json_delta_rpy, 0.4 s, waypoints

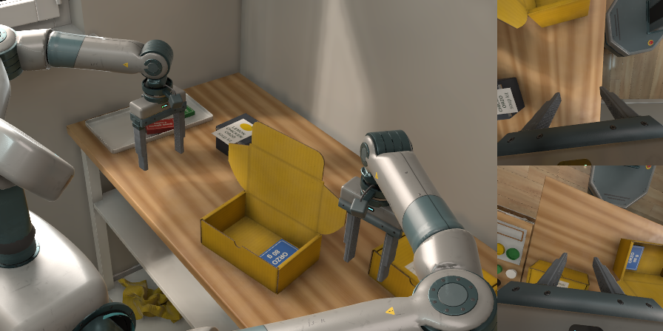R 588 -277 161, 1 0 -100, -1 100 0, 64. L 589 316 112, 0 0 -100, -100 6 0, 97. Base. Camera -234 -704 1034, 60 54 -59, 68 -73 3

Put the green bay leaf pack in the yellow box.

{"right": {"position": {"x": 0.1, "y": 0.2, "z": 0.2}}, "left": {"position": {"x": 31.6, "y": 82.6, "z": 0.0}, "rotation": {"roll": 0.2, "pitch": 0.0, "yaw": 28.3}}, "base": {"forward": 0.0, "left": 0.1, "turn_left": 0.0}}
